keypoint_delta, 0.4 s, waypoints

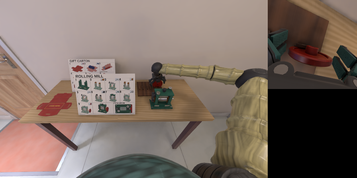R 229 525 708, 23 90 38, 97 -26 2, 112. Camera 1361, 0 65 76, 100 0 0

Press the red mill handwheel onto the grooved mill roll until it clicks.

R500500500527493501475507498
